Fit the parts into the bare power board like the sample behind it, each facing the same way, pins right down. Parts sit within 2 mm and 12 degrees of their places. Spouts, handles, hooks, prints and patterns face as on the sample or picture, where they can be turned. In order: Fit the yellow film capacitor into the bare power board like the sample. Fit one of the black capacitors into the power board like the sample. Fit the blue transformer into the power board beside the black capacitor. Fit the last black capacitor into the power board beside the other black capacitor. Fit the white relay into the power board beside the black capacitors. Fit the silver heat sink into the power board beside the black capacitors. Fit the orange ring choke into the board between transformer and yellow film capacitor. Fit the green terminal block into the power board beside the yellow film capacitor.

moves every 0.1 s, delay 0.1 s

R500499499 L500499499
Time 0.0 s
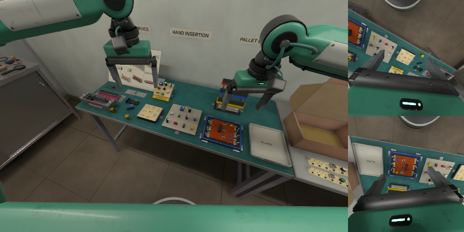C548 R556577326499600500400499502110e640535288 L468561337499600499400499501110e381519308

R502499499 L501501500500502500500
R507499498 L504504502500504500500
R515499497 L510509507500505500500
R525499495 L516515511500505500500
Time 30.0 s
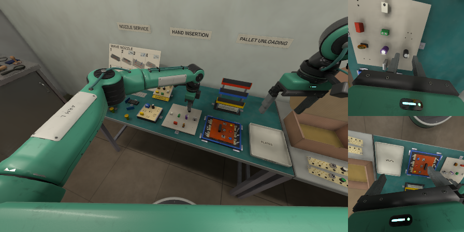C548 R587576322499600500400499502110e655545262 L522630382500600499535501594034e444560334

L499510499e502504499
L499510499e503505499
L499507499e505505500
L499504499
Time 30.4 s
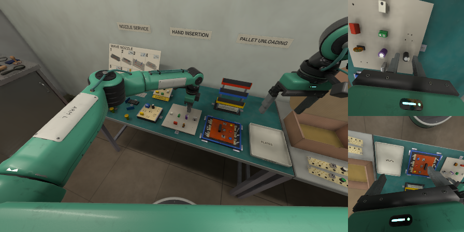C548 R587577322499600500400499502110e655545262 L522636382500600500535500594034e444562334

L499502499
hold
hold
L499498499500499500477
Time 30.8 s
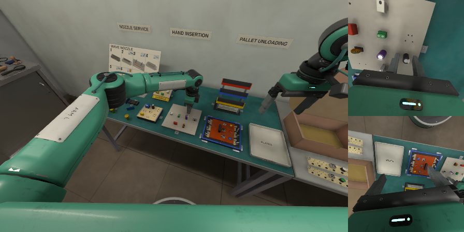C548 R587577322499600500400499502110e655545262 L522637382500600500535500594034e444563334

hold
hold
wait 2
L500499499500500500494
hold
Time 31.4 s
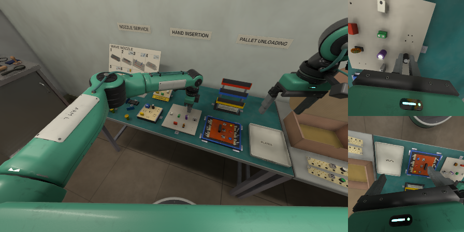C548 R587577322499600500400499502110e655545262 L522637382500600500534501594016e444563334

L499499499
hold
L499497499
L499492499
L499484499500498500500
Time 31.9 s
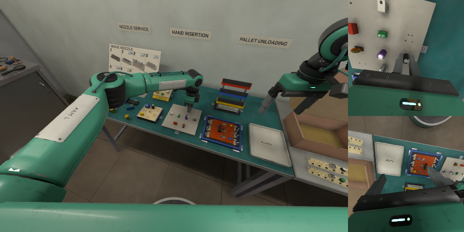C548 R587577322499600500400499502110e655545262 L522636382499600499534501594016e444562334

L498476499500494500500
L492474499500489500500
L484477498500485500500e484486500
L477482498500482499500e479486501
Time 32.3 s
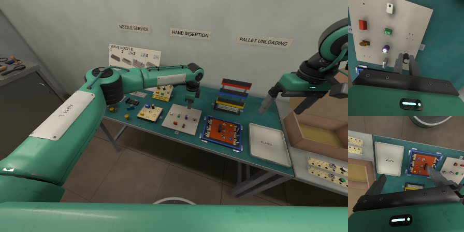C548 R587577322499600500400499502110e655545262 L519626382499600500522501597016e439556334

L473488498500481500500
L472494497500482500500
L471497497500482500500
L470498497500481500500
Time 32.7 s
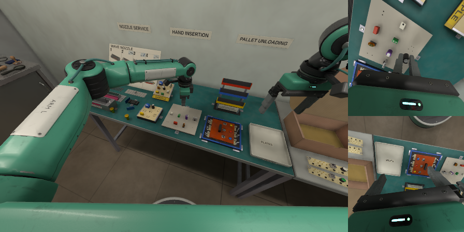C548 R587576322499600500400499502110e655545262 L508622381500600500494500600016e427552334

L470499497500481500500
L470499497499482500500e476496496
L471499497499482500500
L471499497500482500500
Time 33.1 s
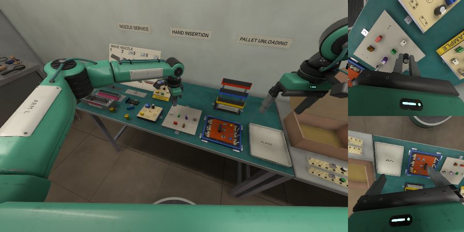C548 R587576322499600500400499502110e655545262 L495622380500600500466500594016e415551332

L470500498500482500500
L470499498500482500500
L471499497500482500500
L471499497500482500500e479498493
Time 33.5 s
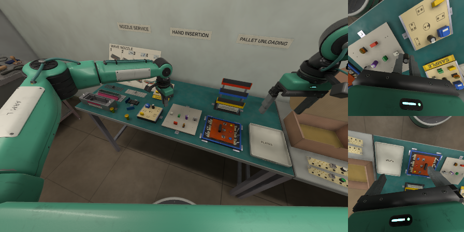C548 R587576322499600500400499502110e655545262 L482622379500600500441500580016e404550329

L470500497499481500500e479497492
L471502497499482500500e480500492
L472506498500482500500e481502492
L476511498500482500500
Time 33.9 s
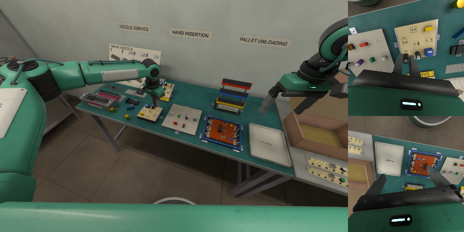C548 R587577322499600500400499502110e655545262 L470623379500600499420500560016e394550325

L482515498500482500500
L489515499500484500500
L495511499500488500500
L498506499500493500500
